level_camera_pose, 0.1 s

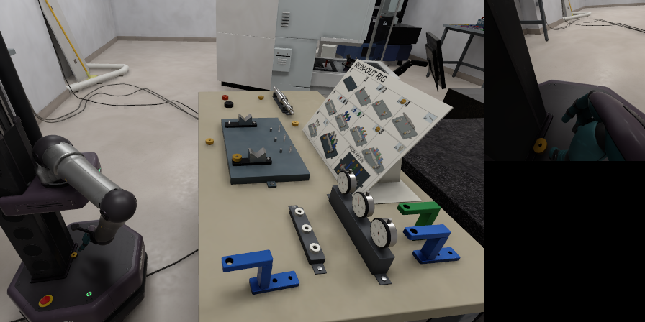R -671 1005 827, -63 77 -13, -20 0 98, 27, tips 15 18 124, 15 76 126, 6 44 74, -10 40 66, -21 39 60. Base. Camera 1331, 2 55 84, 100 -4 0
R332751457437577487480500598027t500500500i500500500m500500500r500500500l500500500 B500500500

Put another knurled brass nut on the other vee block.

R329754455440579487480500598018t500504500i500496500m500500499r500501500l501500500
